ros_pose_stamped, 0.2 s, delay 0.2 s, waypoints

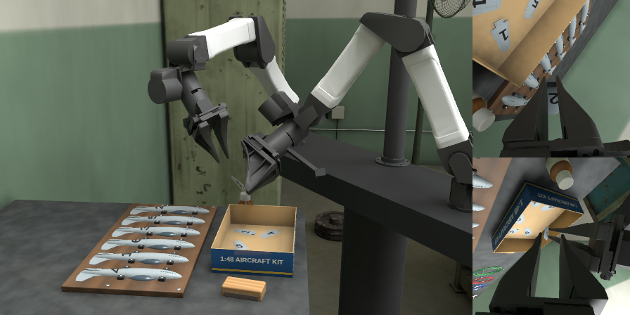R 429 -65 150, -24 57 -79, -94 7 34, 21. L 408 30 97, 88 2 -48, 41 50 77, 11. Camera 916 894 458, -46 -84 -28, -88 48 -1
right_pose: {position: {x: 0.4293, y: -0.0646, z: 0.1496}, orientation: {x: -0.605, y: 0.727, z: 0.311, w: 0.096}}
right_gripper: {position: 0.0214}
left_pose: {position: {x: 0.4079, y: 0.0301, z: 0.0971}, orientation: {x: 0.427, y: 0.747, z: 0.265, w: 0.437}}
left_gripper: {position: 0.0112}

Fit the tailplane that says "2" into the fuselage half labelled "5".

right_pose: {position: {x: 0.4255, y: -0.0454, z: 0.1472}, orientation: {x: -0.635, y: 0.696, z: 0.320, w: 0.103}}
right_gripper: {position: 0.0217}
left_pose: {position: {x: 0.3910, y: 0.0273, z: 0.0999}, orientation: {x: 0.411, y: 0.718, z: 0.284, w: 0.485}}
left_gripper: {position: 0.0090}
